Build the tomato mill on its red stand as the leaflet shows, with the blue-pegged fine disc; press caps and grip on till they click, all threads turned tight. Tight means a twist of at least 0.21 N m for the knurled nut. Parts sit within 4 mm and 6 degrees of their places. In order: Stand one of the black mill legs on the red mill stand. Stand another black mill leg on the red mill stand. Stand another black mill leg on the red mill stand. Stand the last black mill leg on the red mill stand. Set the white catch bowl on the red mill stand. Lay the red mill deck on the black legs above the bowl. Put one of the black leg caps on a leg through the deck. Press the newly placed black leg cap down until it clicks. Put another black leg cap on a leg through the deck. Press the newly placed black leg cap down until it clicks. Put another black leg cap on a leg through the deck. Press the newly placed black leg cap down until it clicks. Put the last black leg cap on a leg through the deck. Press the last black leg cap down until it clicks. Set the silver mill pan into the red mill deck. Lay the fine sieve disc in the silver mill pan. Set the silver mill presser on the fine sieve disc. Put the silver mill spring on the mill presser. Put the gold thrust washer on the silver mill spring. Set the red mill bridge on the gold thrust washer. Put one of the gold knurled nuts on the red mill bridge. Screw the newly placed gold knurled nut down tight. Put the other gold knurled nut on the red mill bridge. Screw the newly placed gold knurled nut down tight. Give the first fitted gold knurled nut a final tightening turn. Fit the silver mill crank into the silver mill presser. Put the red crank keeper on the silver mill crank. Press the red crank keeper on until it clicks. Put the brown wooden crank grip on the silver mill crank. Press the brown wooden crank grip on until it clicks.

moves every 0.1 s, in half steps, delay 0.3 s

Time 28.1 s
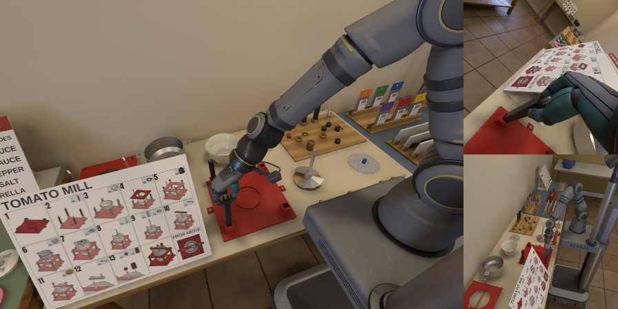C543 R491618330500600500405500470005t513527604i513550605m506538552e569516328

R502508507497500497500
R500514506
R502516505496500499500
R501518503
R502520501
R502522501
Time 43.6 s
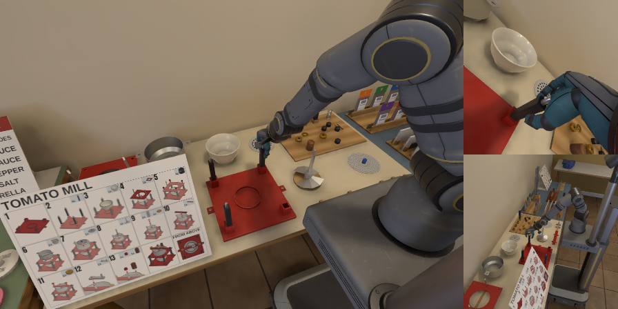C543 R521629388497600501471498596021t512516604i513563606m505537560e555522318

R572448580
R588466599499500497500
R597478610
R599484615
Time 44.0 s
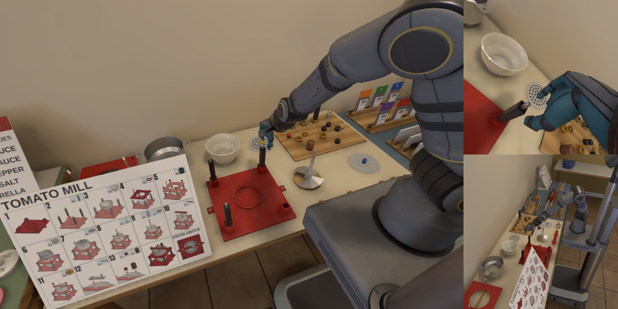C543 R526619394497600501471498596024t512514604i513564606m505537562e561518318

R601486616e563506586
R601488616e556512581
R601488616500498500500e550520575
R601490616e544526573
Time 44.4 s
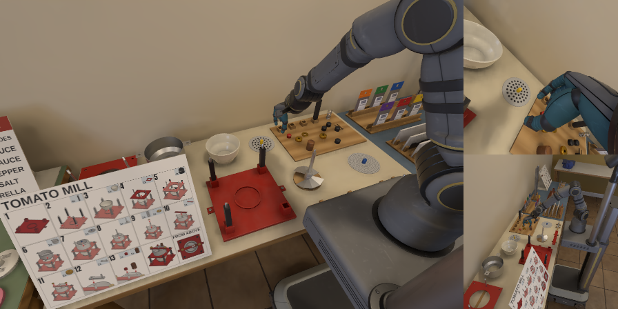C543 R541616410499600500471500596024t512514604i513564606m505537562e571517332

R603490617
R604490615
R602490614
R602490614501500498500
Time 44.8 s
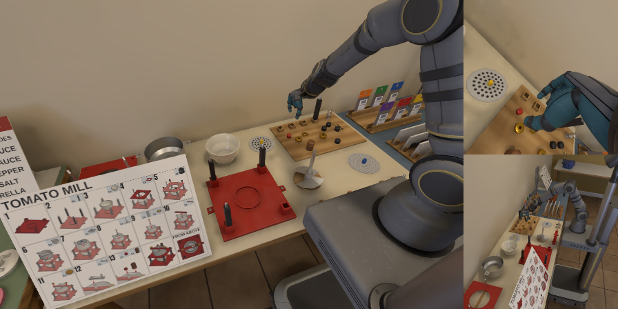C543 R557614428499600500470500595024t512514604i513564606m505537562e579521344

R600492613
R599496611
R590508601
R580520587
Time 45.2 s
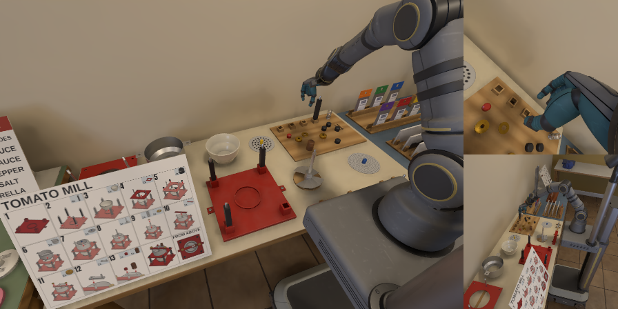C543 R573613445499600499470500595024t512514604i513564606m505537562e584528355

R562528566
R543526547
R525518526
hold
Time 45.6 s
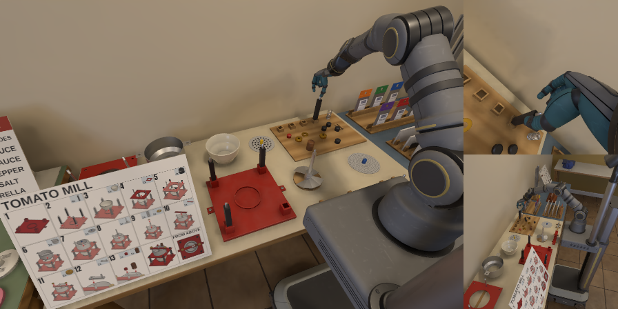C543 R587614461500600499470501595024t512514604i513564606m505537562e590541365

hold
R499500502
hold
hold
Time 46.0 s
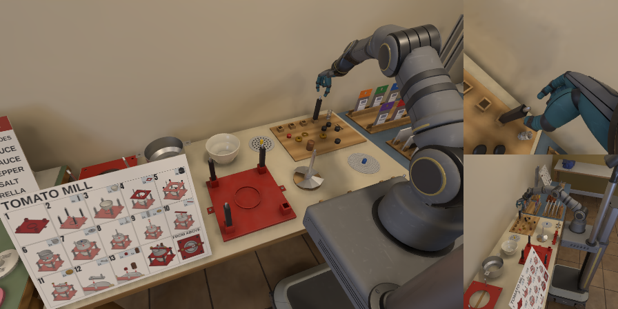C543 R592617465500600499470500595024t512514604i513564606m505537562e592545368

hold
hold
hold
R498498499
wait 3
R501526498501498498500t501502500i500498500
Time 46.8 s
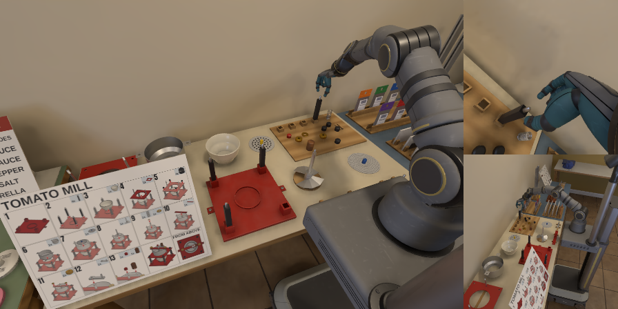C543 R591617465500600500470500595024t512514604i513564606m505537562e591545368

R501552498t501506500i500494500
R501568498
R500566500t500504500i500494500
R502550501t500504500i500494500
R502534501i500494500
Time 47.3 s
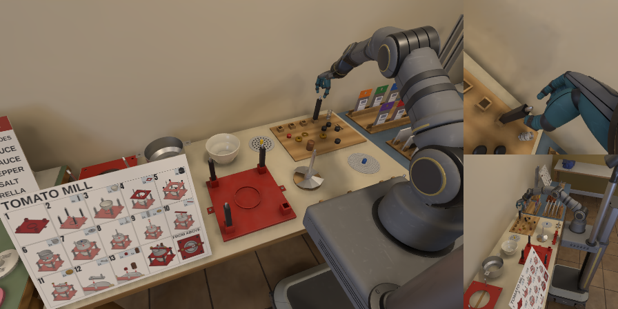C543 R591621465500600500469500595019t513517604i513561606m505537562e592547369

R502518501t500504500i500494500
Rt499504500i500493500
Rt499504500i500493500
Rt500504500i501493500
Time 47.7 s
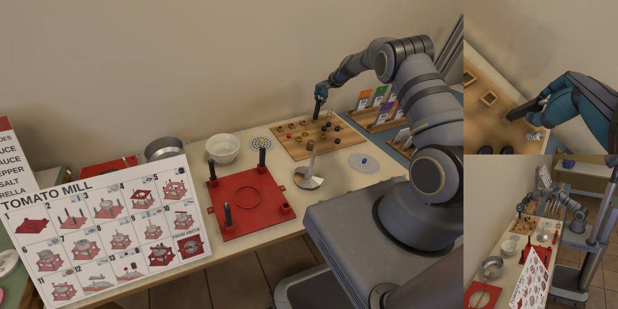C543 R592629465501600500469500595011t513522604i513554606m505537562e593551370

Rt501502499i501496498
Rt501507498i501492497m500500498
Rt501511497i502489495m500500497
Rt501512497
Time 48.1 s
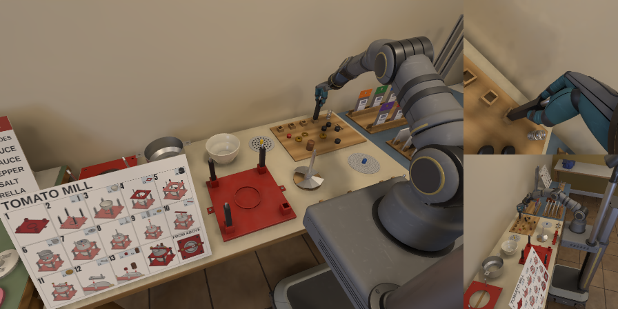C543 R592630465501600500469500595007t513524605i513549607m505537562e593551370

Rt501513497i502489496m500500497
Rm500500497
R500490500t501512497
R500478500t501511497m500500497
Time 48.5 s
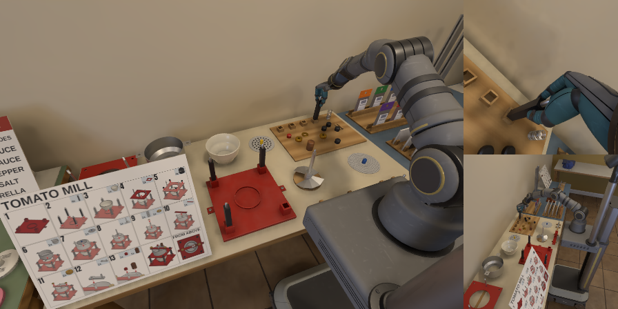C543 R592630465501600500469500595006t513524604i514548605m505537560e593551370

R501456498
R501432496
R508416490500504500500m500500498
R519412477500510500500
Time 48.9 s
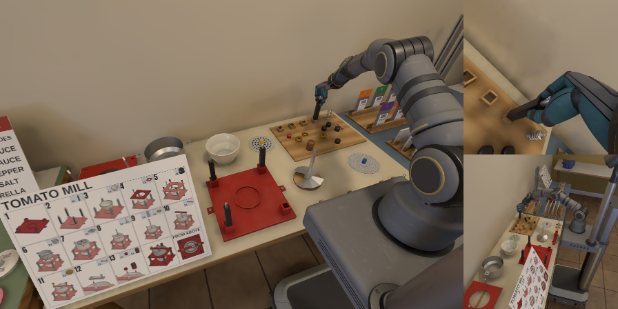C543 R592628465501600500469500595005t513525605i514548606m505537556e592549370

R537426456500520500500
R557446433500532500500m500501498e488416443
R572464415500542500500
R580474405500546500500
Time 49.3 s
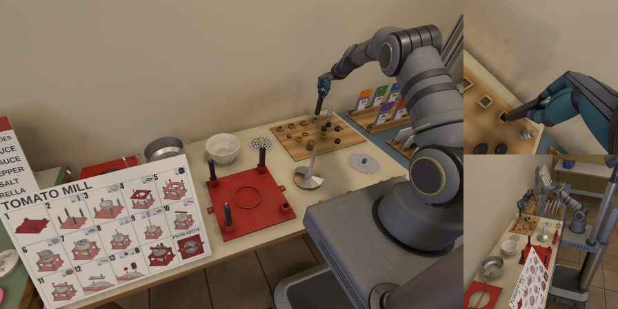C543 R593616463501600500472500596006t513525605i514548606m505537554e592540365

R580480405498546499500
R575484412497544501500
R562488426498536499500
R550492443498528499500
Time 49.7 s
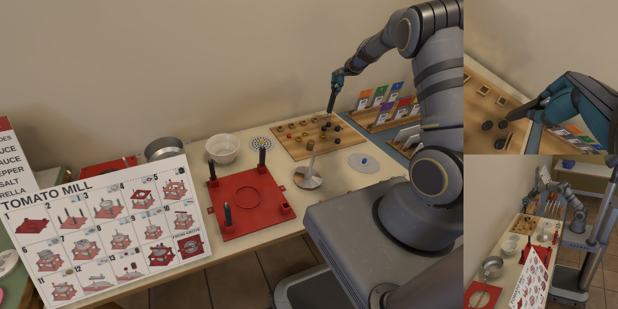C543 R603610450501600501493499600006t513525605i514548606m505538553e590527355

R533496461498518499500
hold
hold
R503498497500502500500
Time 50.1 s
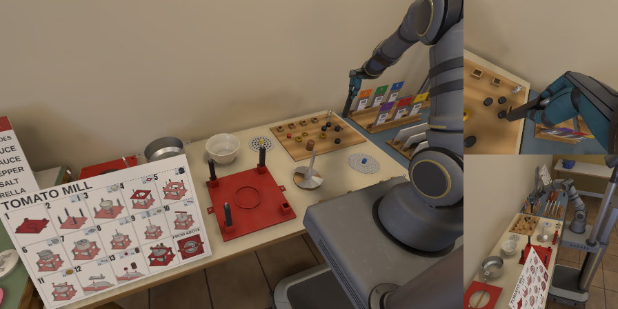C543 R613608439501600501512499599006t513525605i514548606m505538553e589522348

hold
hold
hold
B501504500
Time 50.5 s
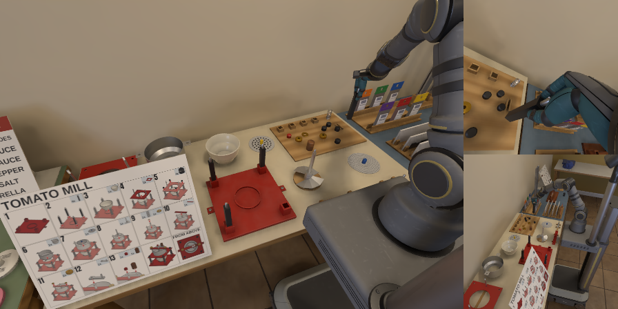C543 R614608437501600500515500599006t513525605i514548606m505538553e589521347

Rt502512496 B501511500
R497500501 B502520500
B503528500
B505536500
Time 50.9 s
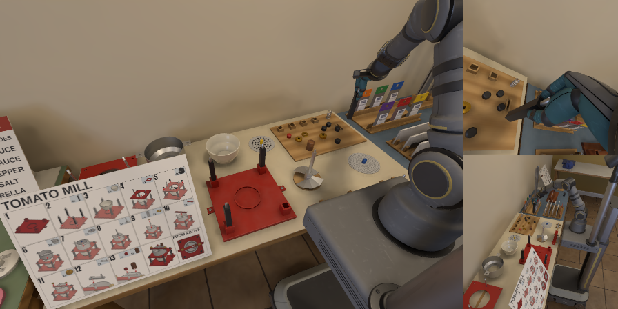C543 R614608437500600500515500599006t513525605i514548606m505538553e588521347

B505544499
B506551499
B507557499
B507562500
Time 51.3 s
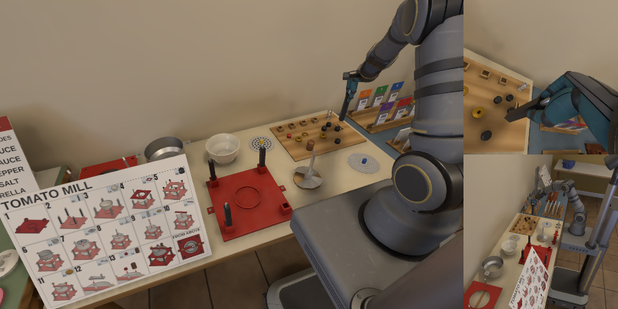C543 R601608434500600500515500599006t513525604i514548606m505538553e574521344

B507566500
B508569499
B509572499
B509575499
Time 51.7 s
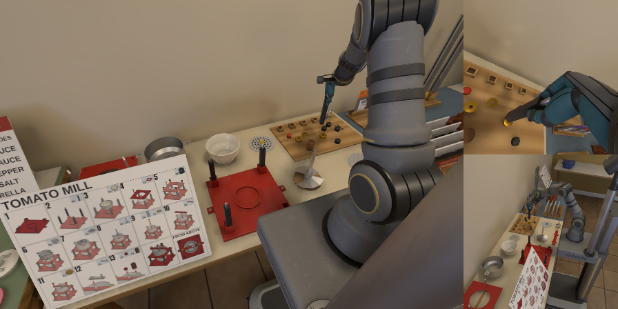C543 R578608430500600500515500599006t513525604i514548606m505538553e549521339

B509576500
B509575500
B508573499
B508571499
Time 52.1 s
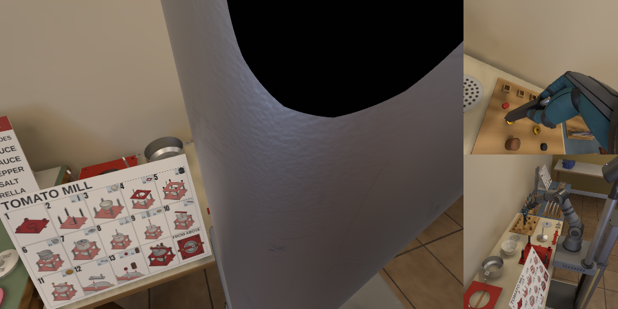C543 R549608424500600500516500599006t513525604i514548606m505538553e519521334

B508568499
B508563500
B507558500
B506553499
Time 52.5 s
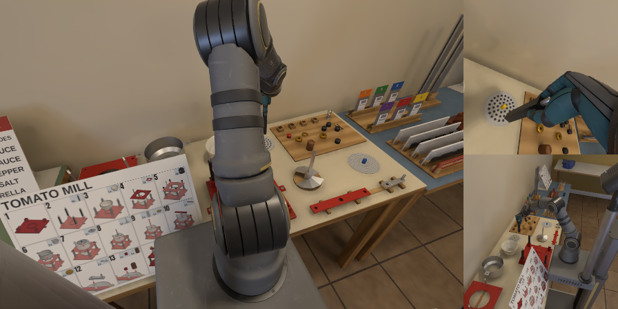C543 R519608418501600500516500599006t513525604i514548606m505538553e490521328

B505546499
B504539500
B504531500
B503523500
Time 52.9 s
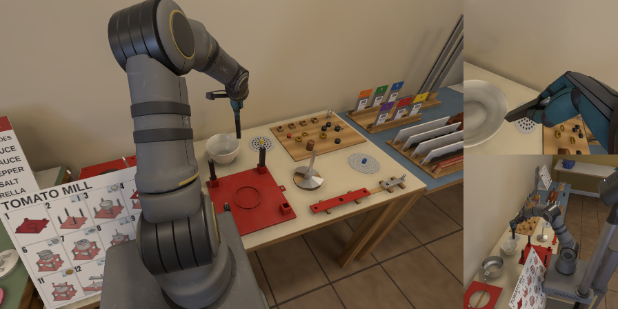C543 R496608413501600500516500599006t513525604i514548606m505538553e469521324

B502514500
B501506500
hold
hold
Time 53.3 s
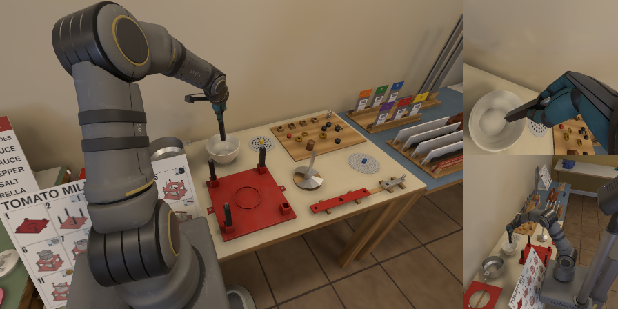C543 R484608411501600500516500599006t513525604i514548606m505538553e459521322

hold
hold
R508500490500504500500
R519502477500512500500
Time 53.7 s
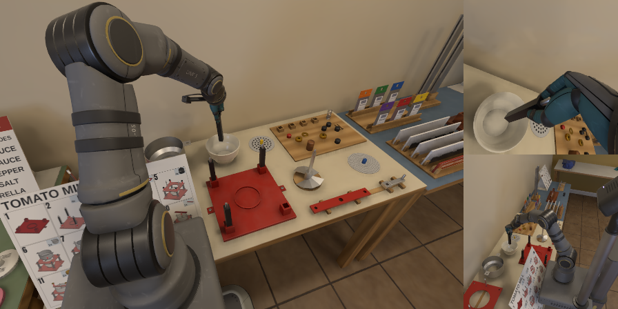C543 R484608411500600500516500599006t513525604i514548606m505538553e458521322

R536506457500520500500
R550510439500528500500
R563512422500538500500
R573514409500544500500
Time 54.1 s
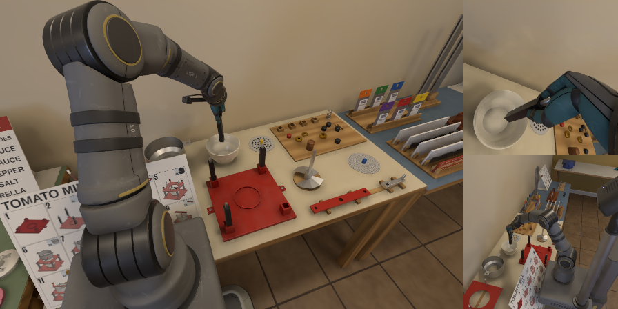C543 R486608408501600500521500598006t513525604i514548606m505538553e458520320

R578514402500548500500
R581514399500548500500
R583514399497548501500
R584516398497548501500
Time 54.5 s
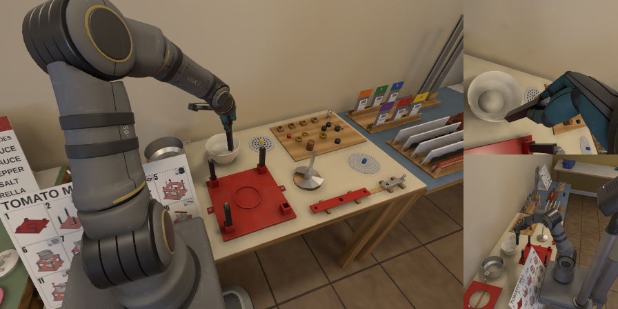C543 R496610395501600501541499591006t514525604i514548606m505538553e458517314

R584516398498550499500
R584516398498550499500
R581516399500550500500
R583516399500550500500
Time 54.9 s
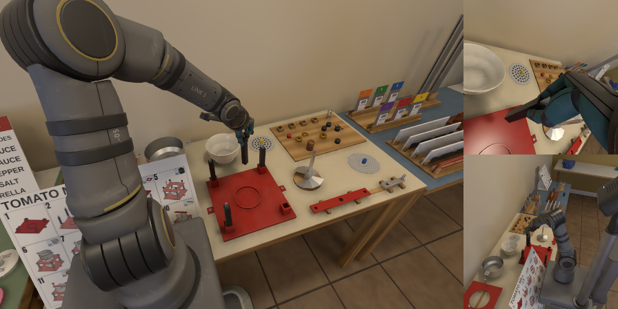C543 R509613379500600500564500577006t514525604i514548606m505538553e457515310

R584516398500550500500
R583516399498548499500
R577514406498546499500
R569512416498540499500
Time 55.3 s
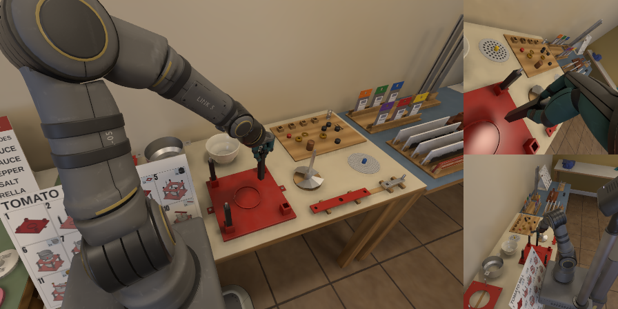C543 R521615362500600501582500557006t514525604i514548606m505538553e457514309

R555510432498534499500
R540506450498524499500
R525504470500516500500
hold
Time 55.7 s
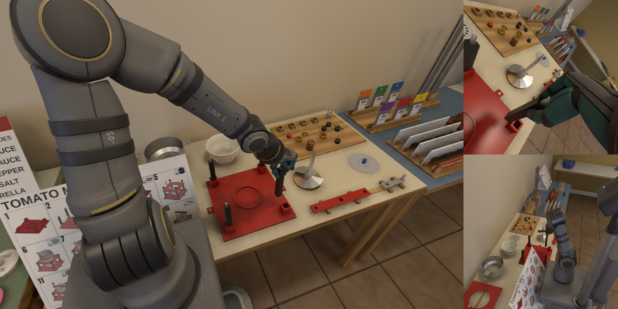C543 R532617348500600500593500537006t514525604i514548606m505538553e459515311

hold
hold
hold
R500508500500498500500
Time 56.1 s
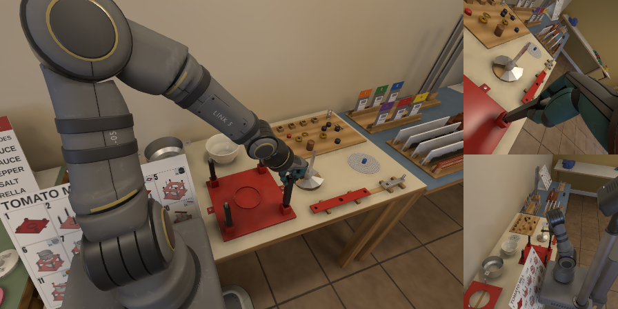C543 R535618344500600500595500530006t514525604i514548606m505538553e460515312

R500512500501496498500
R500516500
R500518500
R500520500
R500522500
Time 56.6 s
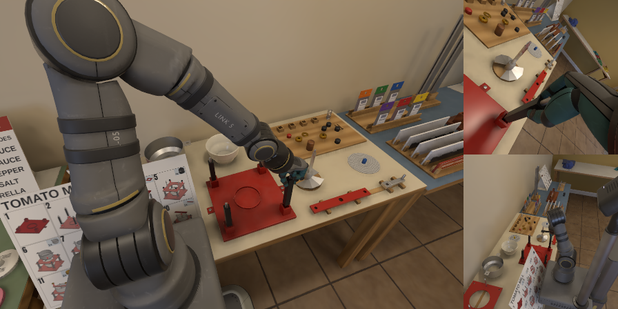C543 R535619344500600501595500532006t514525604i514548606m505538553e463515311

R500524500
R499526502
R499528502
R499530502
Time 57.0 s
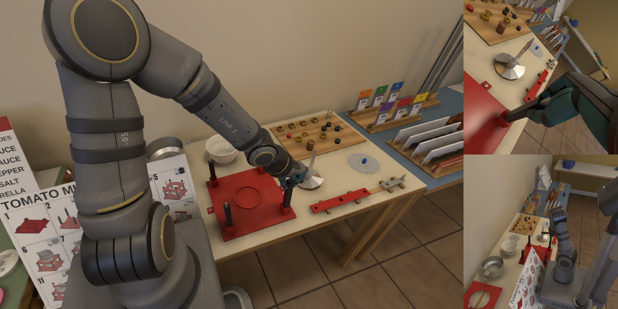C543 R536623344501600501595499532006t514525604i514548606m505538553e466515311

R499526502
R499522502
hold
R500506500
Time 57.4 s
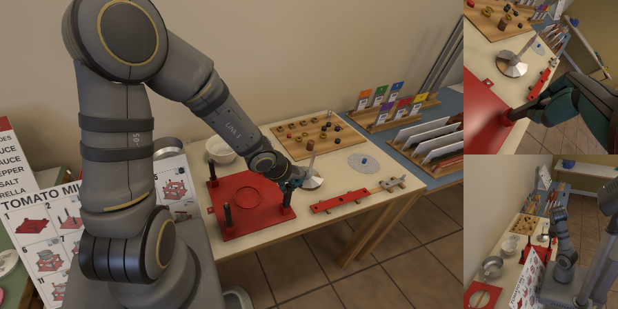C543 R535627344500600501595499532006t514525604i514548606m505538553e471517313

hold
hold
hold
Rt501508498i501492497
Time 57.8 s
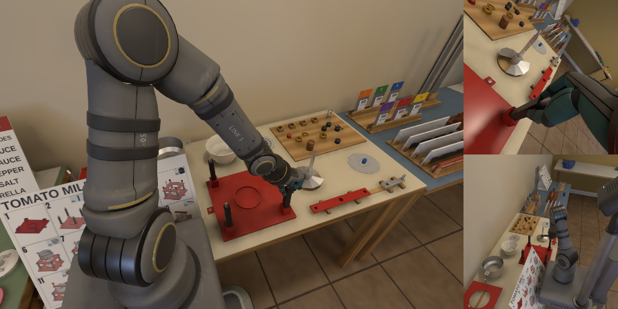C543 R535629344500600501595499532006t514525604i514548606m505538553e472517313

R499498502t500503499i500497499
Rt500499500i500501500
Rt500499500i500501500
Rt500498500i500502500
Rt500498500i500502500
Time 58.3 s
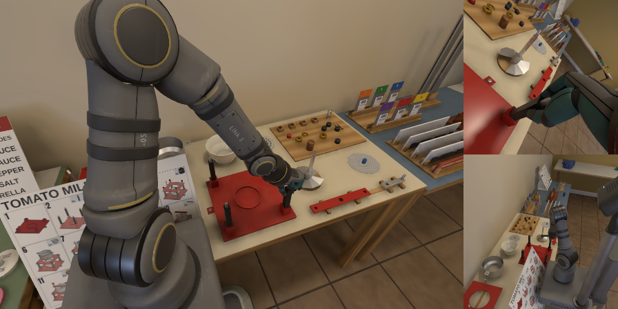C543 R535629344500600501595499532007t514524604i513549606m505538553e472517313

Rt500494500i500507500m500500501
Rt500492500i500511499m500500502
R500498500t500494500m500499506
R497486508499500502500t499499500m500500505
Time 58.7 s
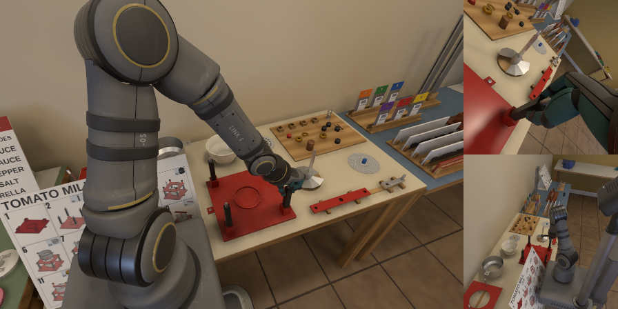C543 R535629344500600501595499532012t513521604i513553606m506538553e472517313

R492472516499502504500m500500505
R487458527498502506500m500500504
R481448536497504508500m500499504
R481448538497504508500e409518530
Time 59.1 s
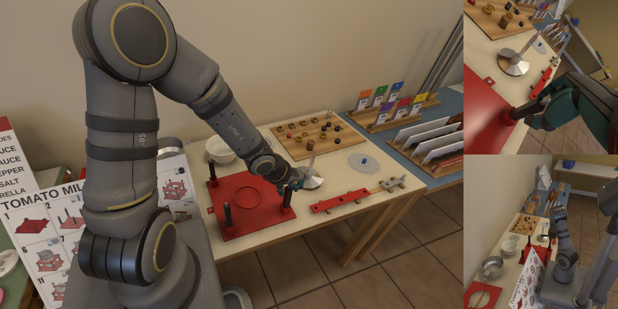C543 R535627344500600500595500532021t513517604i513562605m505538558e470517313

R484456535e421520528
R489470526e447516518
Re471510509
R498492506
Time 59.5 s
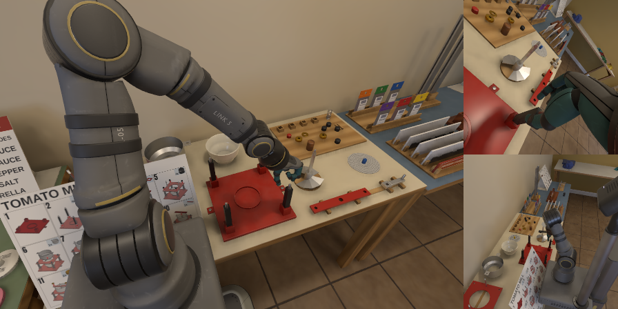C543 R532620349496600499595504530020t512517604i513562605m505537562e457518318

hold
hold
hold
Rt500499501i500501501
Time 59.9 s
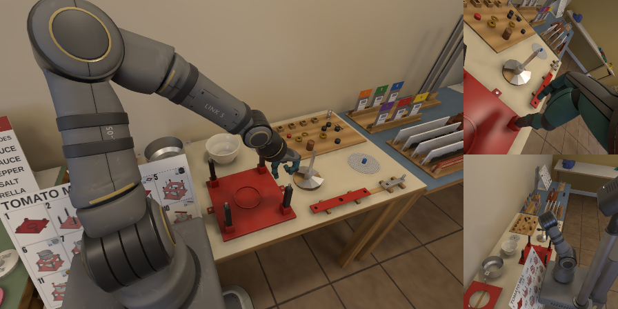C543 R532618351495600499595505530019t512517604i513562605m505536562e454520319

Rt500494502i500507502m499501508
Rt500485501i502516501m498510527
Rt500478499i504522499m498535540
Rt500478497i504520497m498546533
Ri503512498m500542517
Rm501523503
